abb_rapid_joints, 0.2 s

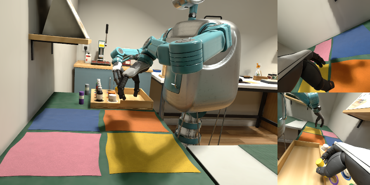R joints 34 66 -39 116 104 -58 -23, 366 -199 897, -31 29 -90, 52 85 9, 20, tips 16 29 125, 22 63 126, 4 64 125. L joints 79 45 -85 139 43 -115 119, 402 203 930, 0 0 -100, -82 -57 0, 60, tips 15 -10 124, 21 -85 125, 4 -84 125. Torso joints 287. Base. Camera 570 1006 1131, -24 -94 -22, -97 23 9
T_ROB_R: MoveAbsJ [34.3,65.8,-39.4,116.2,104.2,-58.5,-22.5], vmax, fine, tool0;
T_ROB_R: g_MoveTo 19.6;
T_ROB_R: Set_thumb [15.5,28.8,125.0];
T_ROB_R: Set_index [21.5,63.0,125.8];
T_ROB_R: Set_middle [4.0,63.7,125.0];
T_ROB_L: MoveAbsJ [79.0,45.2,-84.9,138.9,42.7,-115.3,118.8], vmax, fine, tool0;
T_ROB_L: g_MoveTo 59.7;
T_ROB_L: Set_thumb [14.9,-9.7,124.4];
T_ROB_L: Set_index [20.9,-84.5,125.3];
T_ROB_L: Set_middle [4.3,-84.3,125.3];
Set_torso [286.6];
Set_base [0.0,0.0,0.0];

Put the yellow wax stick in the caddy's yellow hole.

T_ROB_R: MoveAbsJ [33.6,65.7,-39.0,114.7,106.0,-57.1,-18.6], vmax, fine, tool0;
T_ROB_R: g_MoveTo 4.8;
T_ROB_R: Set_thumb [16.3,36.0,123.5];
T_ROB_R: Set_index [21.2,58.0,124.5];
T_ROB_R: Set_middle [4.1,61.7,124.8];
T_ROB_L: g_MoveTo 59.8;
T_ROB_L: Set_thumb [15.1,-9.7,124.4];
T_ROB_L: Set_index [20.9,-84.7,125.3];
T_ROB_L: Set_middle [4.3,-84.1,125.3];
